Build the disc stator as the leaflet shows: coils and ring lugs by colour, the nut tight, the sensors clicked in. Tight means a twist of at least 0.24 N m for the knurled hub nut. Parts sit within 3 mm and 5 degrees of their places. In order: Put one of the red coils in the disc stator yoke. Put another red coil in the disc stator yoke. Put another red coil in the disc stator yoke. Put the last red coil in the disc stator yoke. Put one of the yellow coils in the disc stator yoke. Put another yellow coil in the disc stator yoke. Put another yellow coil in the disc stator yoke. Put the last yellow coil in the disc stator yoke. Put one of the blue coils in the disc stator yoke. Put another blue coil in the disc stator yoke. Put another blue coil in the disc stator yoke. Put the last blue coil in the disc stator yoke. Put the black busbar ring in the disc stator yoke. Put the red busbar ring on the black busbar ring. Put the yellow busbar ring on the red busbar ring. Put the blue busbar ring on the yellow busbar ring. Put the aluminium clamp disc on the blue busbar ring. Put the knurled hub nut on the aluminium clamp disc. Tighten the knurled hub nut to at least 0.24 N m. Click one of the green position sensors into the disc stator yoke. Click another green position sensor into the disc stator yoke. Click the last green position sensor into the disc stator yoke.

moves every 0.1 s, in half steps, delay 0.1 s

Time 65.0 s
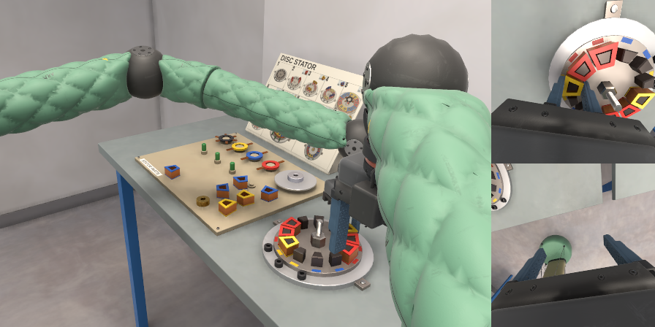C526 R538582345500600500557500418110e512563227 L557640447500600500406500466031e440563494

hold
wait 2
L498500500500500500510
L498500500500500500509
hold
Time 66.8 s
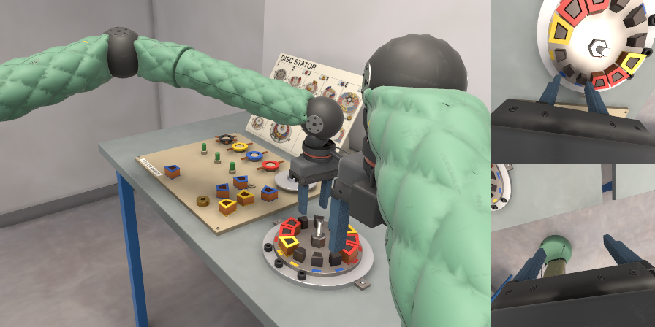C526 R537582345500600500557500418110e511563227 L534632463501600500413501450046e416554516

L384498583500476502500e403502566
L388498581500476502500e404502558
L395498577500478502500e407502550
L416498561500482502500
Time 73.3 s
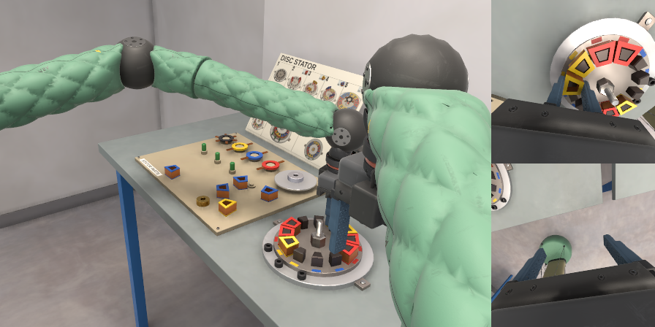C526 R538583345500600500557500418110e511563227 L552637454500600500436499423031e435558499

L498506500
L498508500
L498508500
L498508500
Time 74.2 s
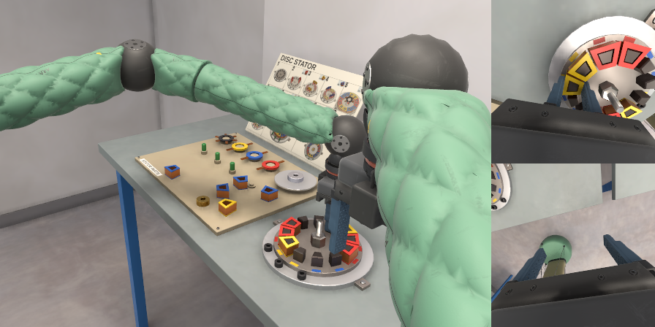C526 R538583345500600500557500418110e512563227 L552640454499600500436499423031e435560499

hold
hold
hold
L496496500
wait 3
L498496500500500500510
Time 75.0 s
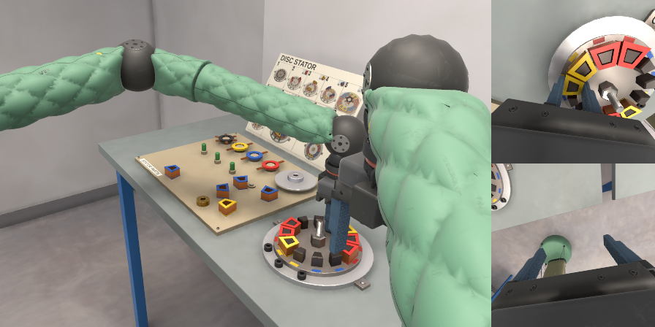C526 R538582345500600500557500418110e511563227 L552640454500600500436500423031e435560500

L498496500500500500509
hold
hold
L496494502
L496482500
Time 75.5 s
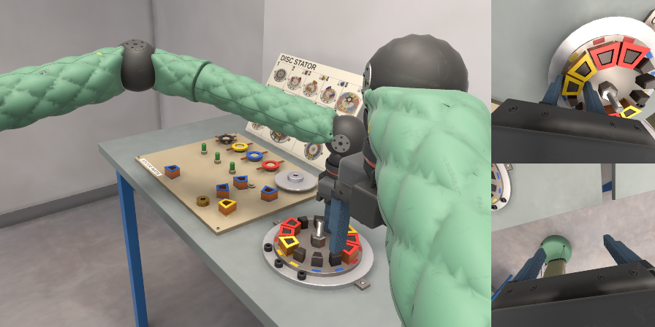C526 R538582345500600500557500418110e511563227 L552640454500600500436499423040e435560500

L496468500
L496458500500498498500
L490462503500492498506
L463476514500474500500e485486513
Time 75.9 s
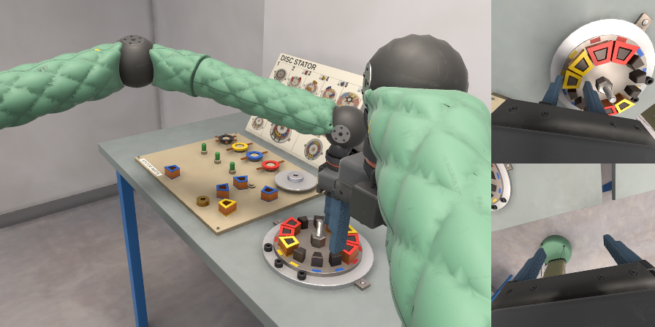C526 R538582345500600500557500418110e511563227 L551633454500600500438500422040e434557500

L430492527500452500500e459484537
L401496538500430500500e436480556
L385496543500418500500e424482563
L379496544500412500500e416480563
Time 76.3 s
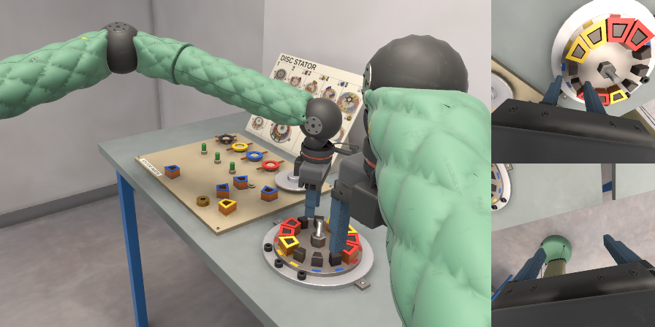C526 R538582345500600500557500418110e512563227 L533632461501600500478500402045e419551512

L379496544498412500500e414482558
L381498542498412502500e414484552
L379498544498410502500e409482550
L381498542500414502500e411486544
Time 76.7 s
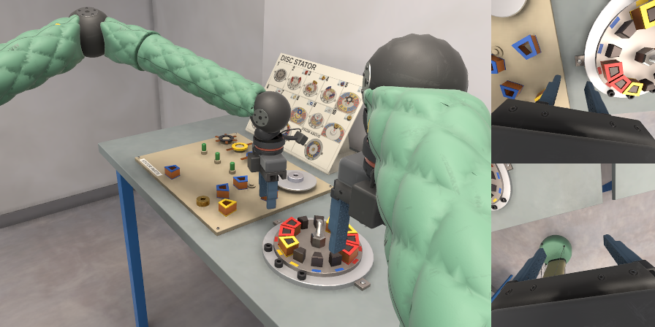C526 R538582345500600500557500418110e511563226 L509632470501600500541500409046e398545525

L389498541500420502500e413488538
L420500529498442502500e442496524
L451502519498464502500
L477500509
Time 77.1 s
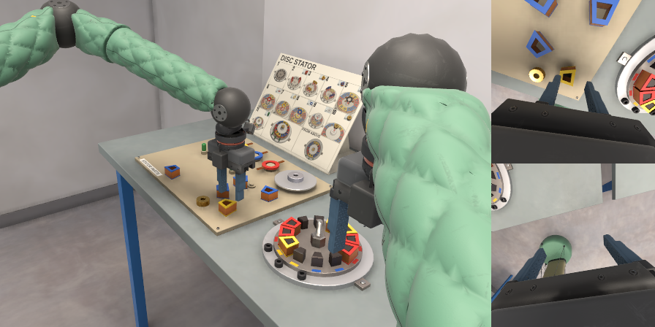C526 R537582345500600500557500418110e511563226 L491633476500600500576499435046e382542531

L492500501500496500500
hold
hold
hold
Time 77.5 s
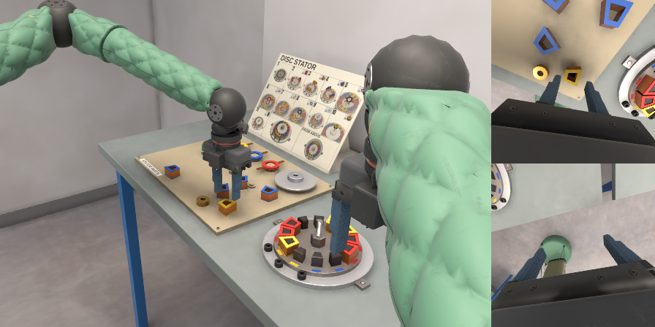C526 R538583345500600500557500418110e511563227 L491633476500600500577500437046e381542532

hold
L496496500
hold
L498496500
L498496502
hold
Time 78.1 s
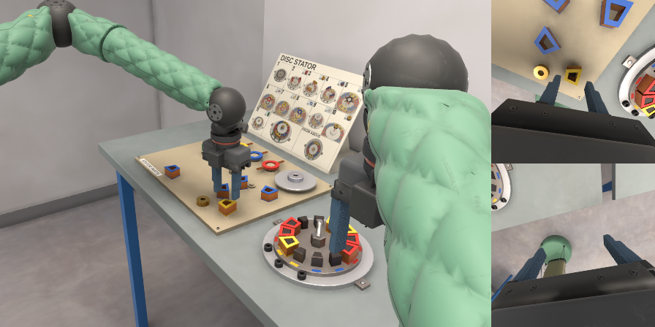C526 R538582345500600500557500418110e511563227 L491633477500600500577500437046e381542532

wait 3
L498512500
L498532500
L498542502
L498536502
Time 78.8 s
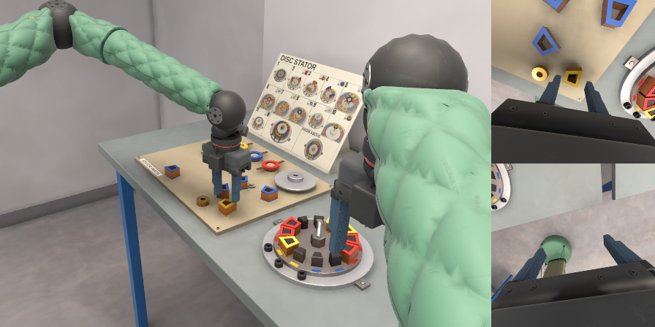C526 R538582345500600500557500418110e511563227 L491637477500600500577500437046e383545532

L496526500
L496514500502500500460
L496506500502500500460
L498500500500500500460
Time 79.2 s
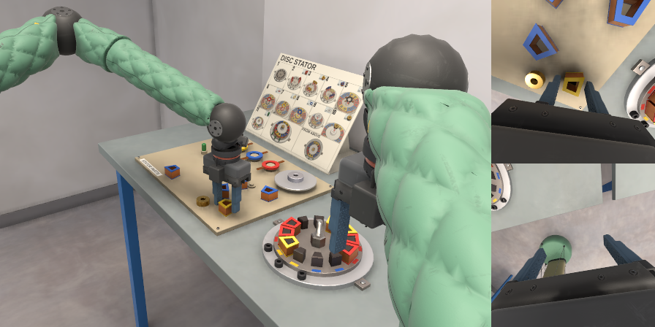C526 R538582345500600500557500418110e511563227 L491642477500600500577500437046e384547532

L498498500500500500462
Le512500495
hold
hold
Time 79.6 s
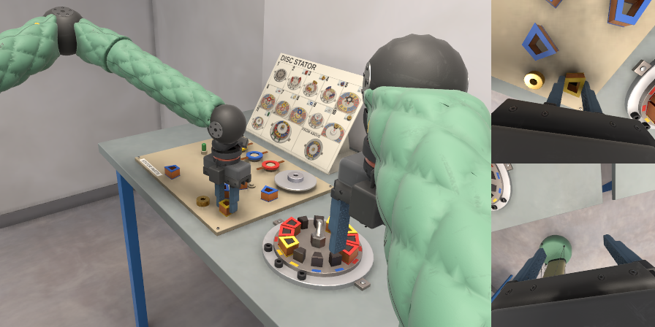C526 R538582345500600500557500418110e511563227 L491643477500600500577500437031e384547532

hold
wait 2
L496480500
L496462500
L498440500500502500500
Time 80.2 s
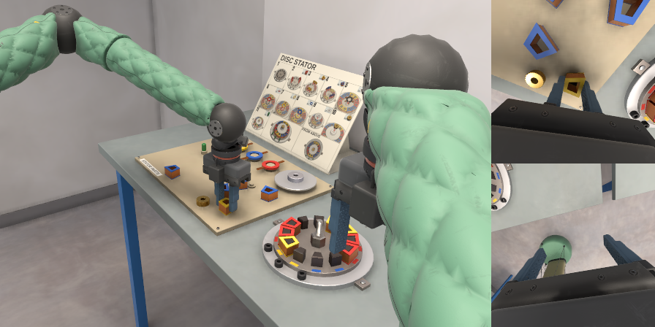C526 R538583345500600500557500418110e511563227 L491639477500600500577500437031e383545532

L502434494498506500500e505476492
L520452475498524500500
L539476450500546500500
L557496426502566500500e591516464
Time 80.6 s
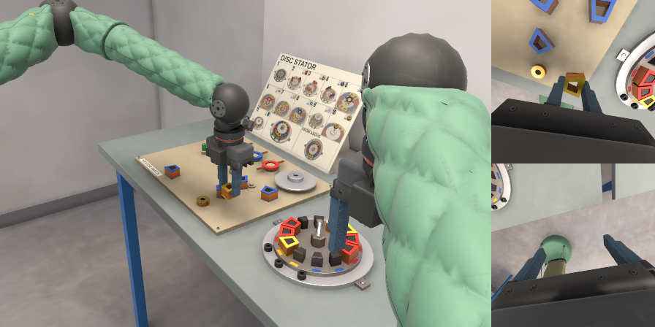C526 R537582345500600500557500418110e511563226 L495630471500600500565500424031e387542529

L570498412500580500500e601516455
L572498407500586500500e606518447
L570496408500586498500e602524445
L570494408500588498500e600526440
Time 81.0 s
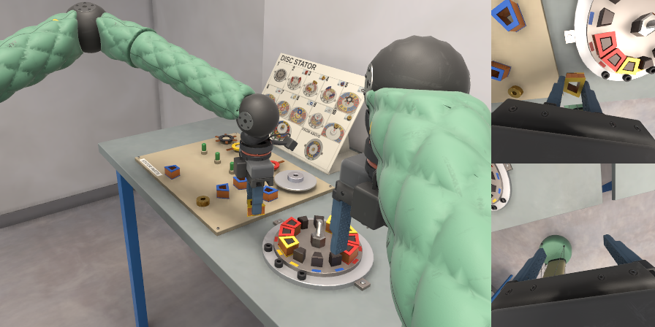C526 R538583345500600500557500418110e511563227 L511630452499600500509500400031e407544519

L570496408498586498500e598530436
L572498407498586500500e599532430
L568500414500580498500e589530432
L548510437500560498500
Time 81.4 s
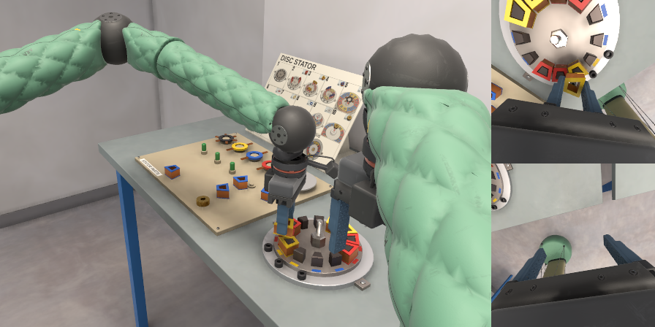C526 R538582345500600500557500418110e511563227 L526630433499600500450500414031e426548506

L526514464500536498500
L509510485
L500500498500504498500
hold
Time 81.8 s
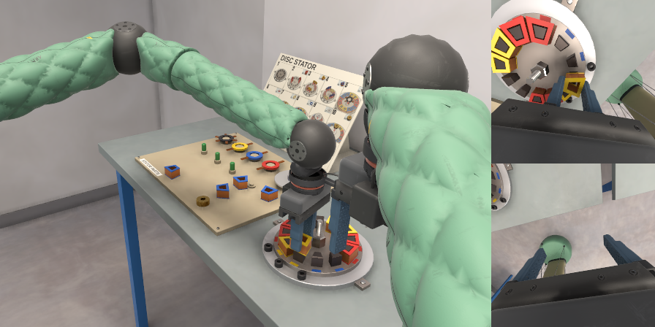C526 R538582345500600500557500418110e512563227 L530633428500600500436500423031e430551503

hold
L498498500
L498502500
L498504502
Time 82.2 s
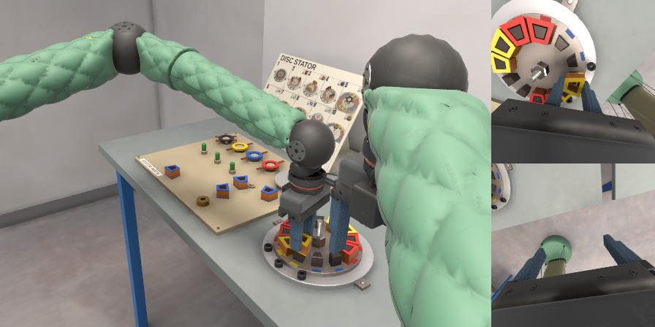C526 R538582345500600500557500418110e512563227 L530633428500600500436500423031e430551502

L496506502
L496506502
L496506500
L498506500
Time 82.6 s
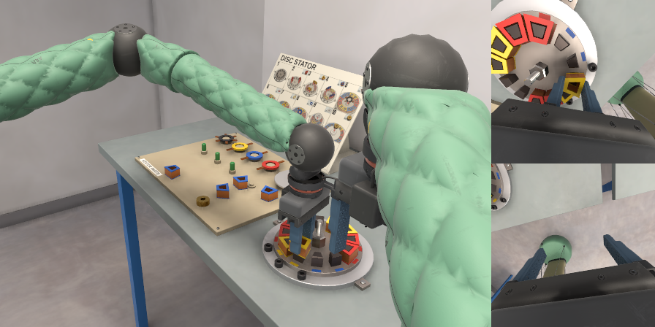C526 R538582345500600500557500418110e512563227 L530635428500600500436500423031e430552503

L498508500
L498508500
L498508500
L498506500
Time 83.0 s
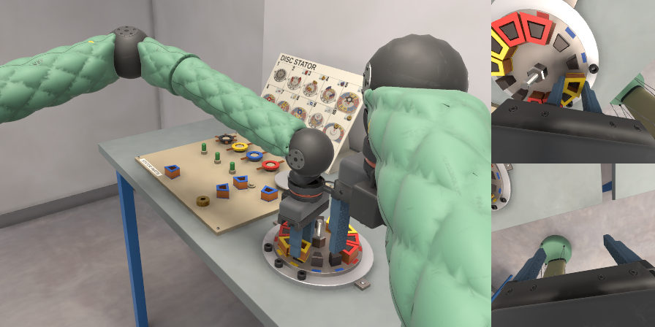C526 R538582345500600500557500418110e512563227 L530638428500600500436500423031e431554503

L498508500
L498508500
L498506500
L498506500
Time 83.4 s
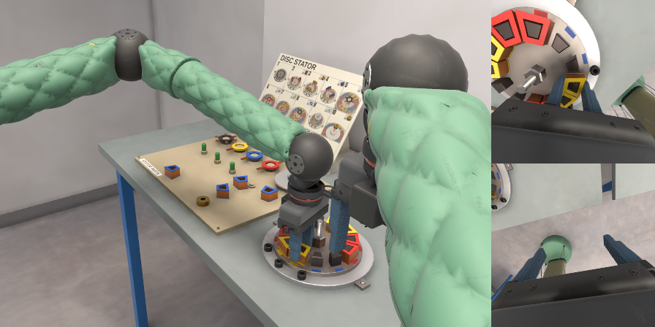C526 R538582345500600500557500418110e512563227 L530640428500600500436500423031e431555503

hold
hold
L498496500
hold
hold
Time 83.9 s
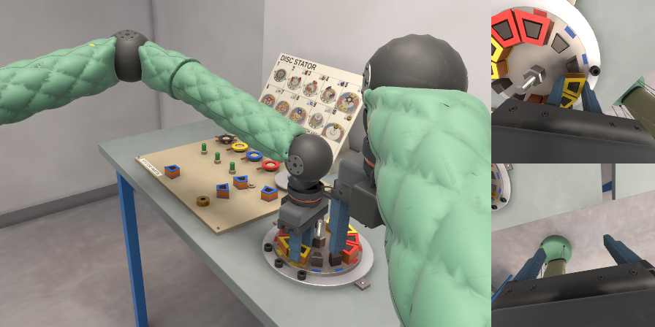C526 R538583345500600500557500418110e512563227 L530640428500600500436500423031e431556503

hold
L496496500
hold
hold
hold
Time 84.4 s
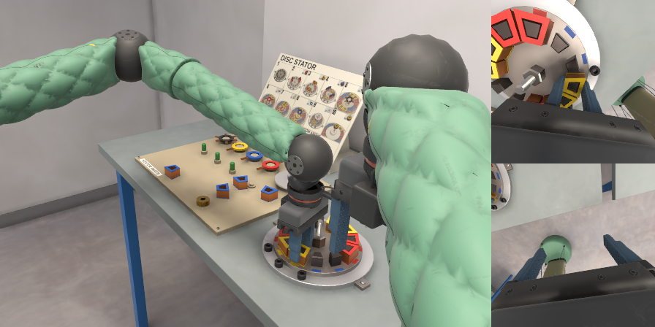C526 R538582345500600500557500418110e512563227 L530640428500600500436500423031e431556503

L498496500500500500510
L498496500500500500509
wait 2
L498494502
L498482502
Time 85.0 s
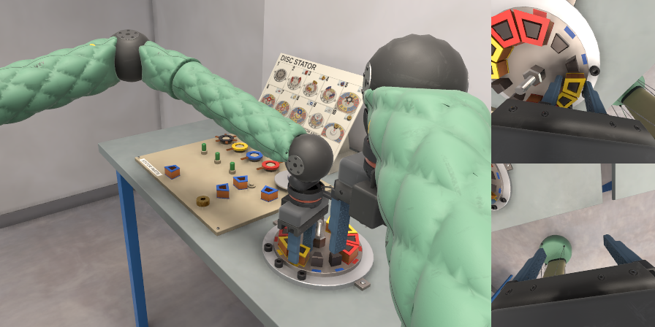C526 R538582345500600500557500418110e512563227 L530640428500600500436500423041e431555503

L498468500
L496460500
L489462507500500500506
L470476534500502500500e477492521
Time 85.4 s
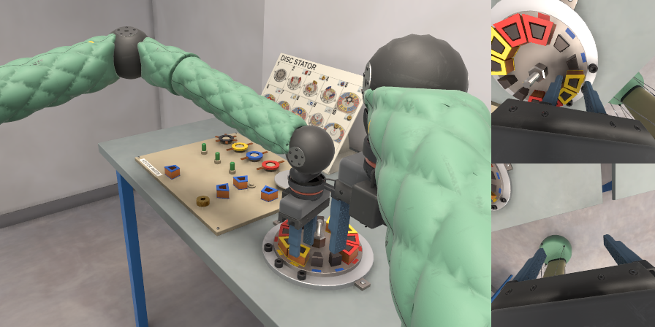C526 R538582345500600500557500418110e512563227 L530635428500600500436500423040e430553503

L448490561500504500500e455502543
L426496585500506500500e430508564
L415498601500506500500e413504570
L411498606500506500500e407504568
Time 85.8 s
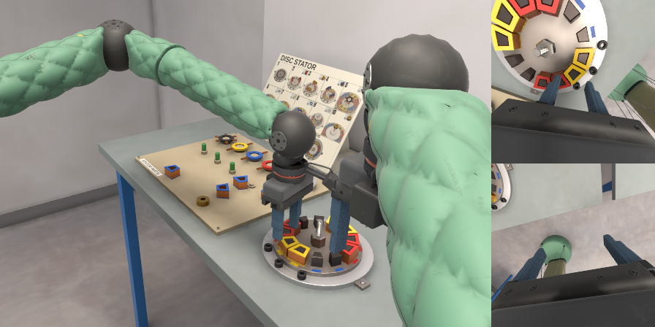C526 R538582345500600500557500418110e512563227 L518632442500600500434501425046e414551517

L409496606500508502500e401508566
L411498602500508502500e404512558
L409498606500506502500e396512555
L411498606500506500500e395512549
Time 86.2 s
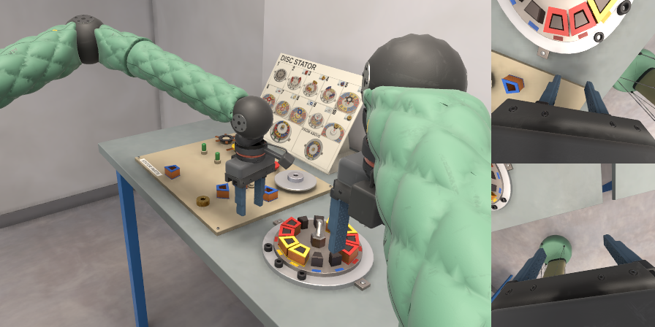C526 R538582345500600500557500418110e511563226 L500632464500600500430500428046e390551530

L409498606500508500500e391514545
L411496604500508500500e389512539
L409496608500506502500e390514533
L409498608500506502500e390518527
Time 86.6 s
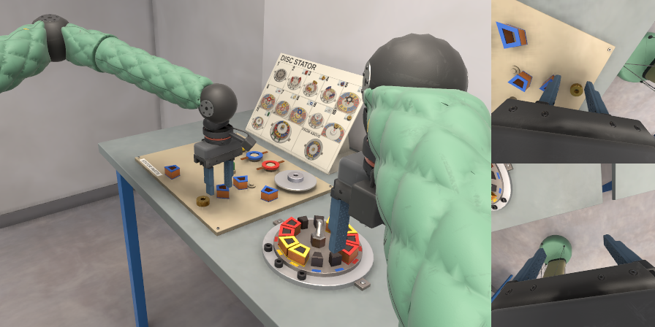C526 R538582345500600500557500418110e511563227 L481632487501600500426500432046e364553539

L411498604500508500500e392522521
L411498604500508500500e395520515
L413498603502506500500e401518510
L419498597502506500500e407520506
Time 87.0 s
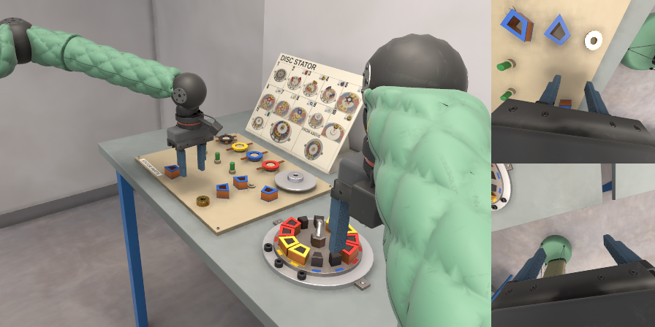C526 R538582345500600500557500418110e511563226 L463632509500600500423500436046e339557543

L431498580e428516501
L459500549500502502500
L483500521
hold
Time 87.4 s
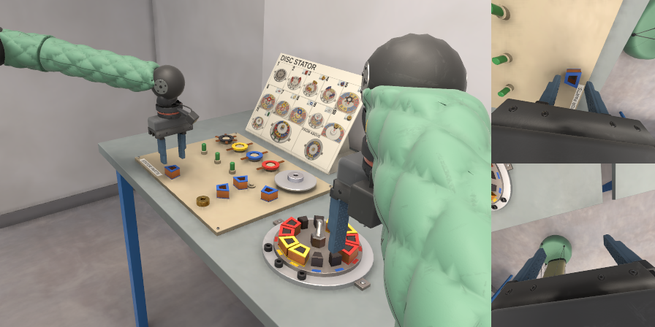C526 R537582345500600500557500418110e511563226 L451632523500600500421500438046e327559543

L498498498
hold
hold
hold
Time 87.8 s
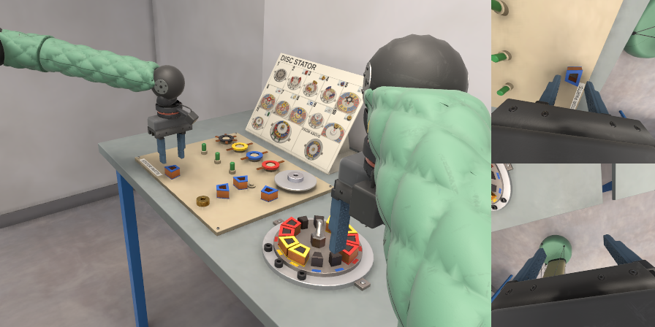C526 R538582345500600500557500418110e511563227 L451632523500600500421500438046e327559543

L498498500
hold
L500500498
hold
L498498500
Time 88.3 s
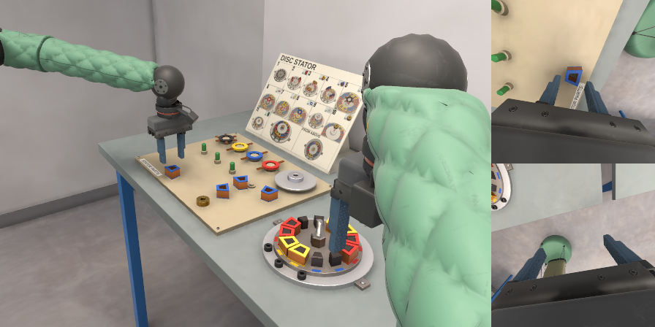C526 R538582345500600500557500418110e511563227 L451633523500600500421500438046e327559543

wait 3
L498498500
L498512500
L498532500
L498542500
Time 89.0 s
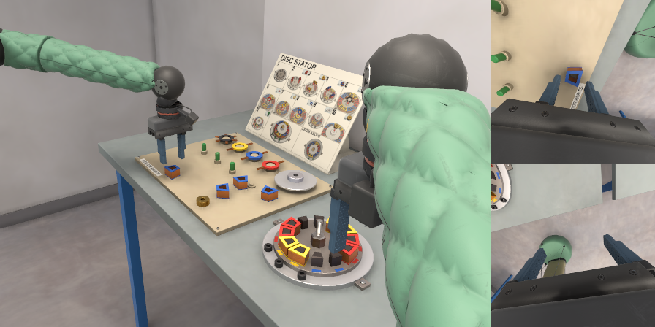C526 R538582345500600500557500418110e511563227 L451635523500600500421500438046e328561543

L498538500
L498526500
L498516500500502498460
L498504500500502498460
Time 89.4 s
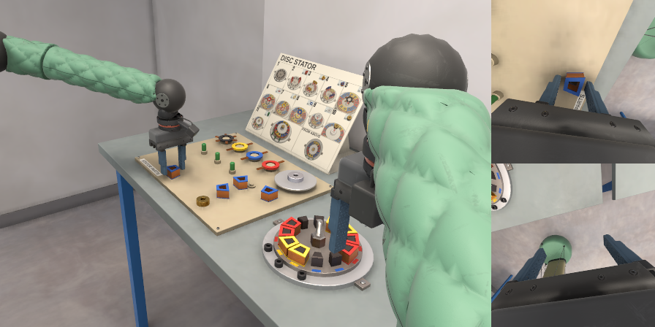C526 R538582345500600500557500418110e511563227 L451642523500600500421500438046e328563543

L498500498500500500460
L498498498500500500460
L498498500500500500490
L498498500500500500490
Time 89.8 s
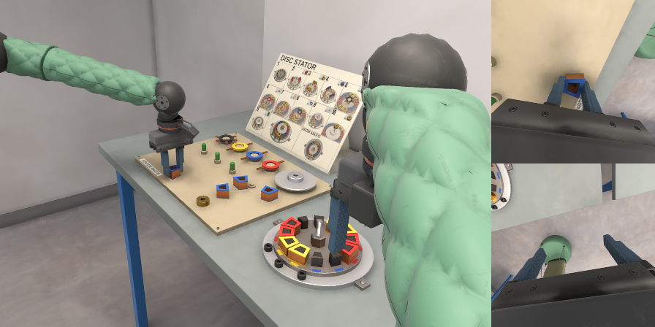C526 R538582345500600500557500418110e511563227 L451643523500600500421500439031e328563543

L498498500500500500490
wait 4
L496482500e512488499
L498462500
L502432496
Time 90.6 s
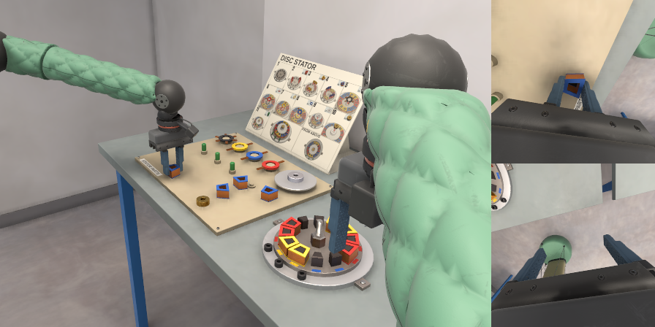C526 R538582345500600500557500418110e511563227 L451639523500600500421500439031e328561543

L507418486500496500500
L531432460500490500500e550470497
L557468432500486500500e586474498
L580488411500482500500e613478495
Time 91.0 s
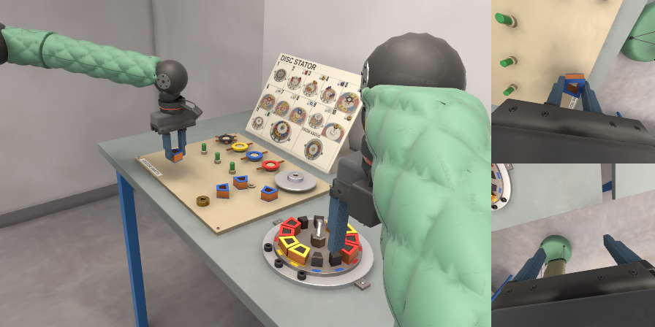C526 R537582345500600500557500418110e511563226 L458627515500600500425500434031e335556543

L587496403500480500500e623482490
L591496394500478500500e635484483
L587496396500478500500e634488477
L585496397500478498500e630490471
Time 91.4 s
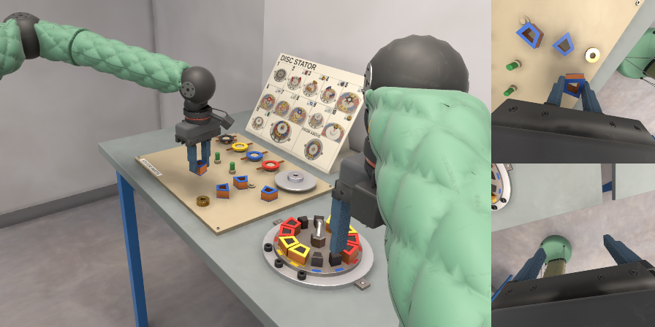C526 R538583345500600500557500418110e511563227 L477627494499600500436500423031e361551540

L585498399500478498500e629490464
L587498396498478498500e633494457
L587496397498480498500e627498452
L587496397500480498500e628500444
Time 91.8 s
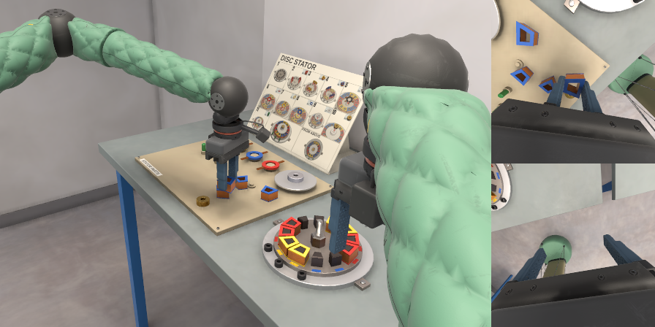C526 R538582345500600500557500418110e511563227 L496627472500600500449500414031e386549531

L587496399500478498500e624498438
L587496399500478500500e621500432
L589496396500478500500e621504424
L585498399500478498500e613508421
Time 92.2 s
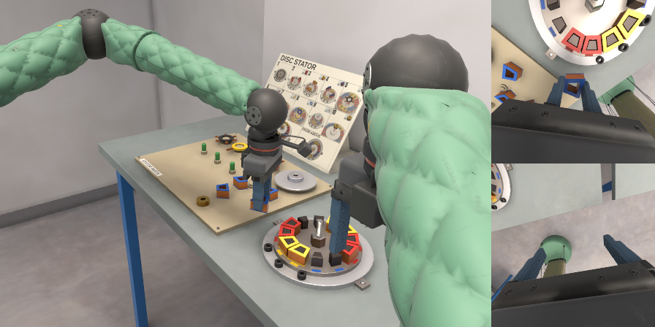C526 R538583345500600500557500418110e511563227 L515627451499600501464500407031e411547518

L587498397498478498500e612514415
L587506399500480498500e606518411
L580518405500480498500e600524408
L559524430500484498500e575526429
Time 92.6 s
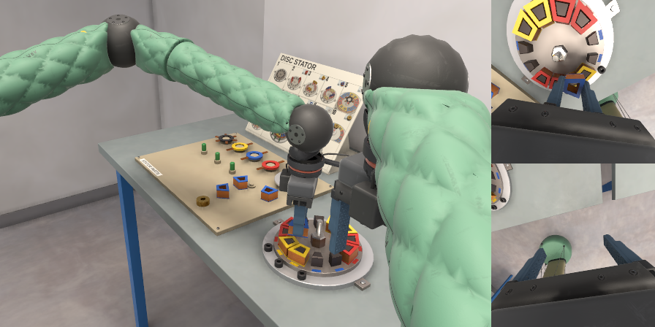C526 R538583345500600500557500418110e512563227 L534629430499600500478500402031e431548500

L533524460
L511512487498496498500
L500502498
hold
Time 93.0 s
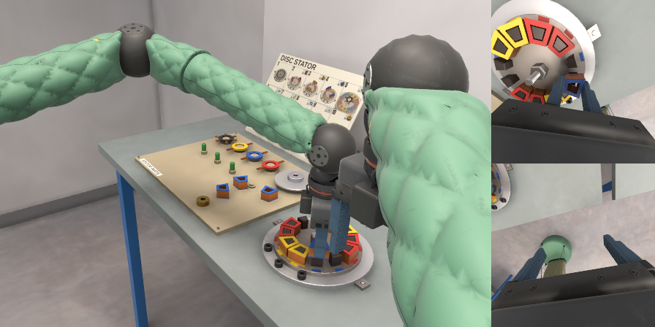C526 R538582345500600500557500418110e512563227 L538633424500600500483500401031e436551496

L498496500
hold
L498500500
L496504502
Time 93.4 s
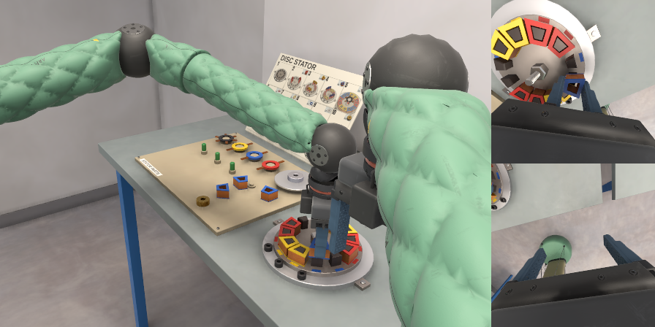C526 R538583344500600500557500418110e512563227 L539633424500600500483500402031e437551496

L496506504
L496506502
L496506500
L498508500
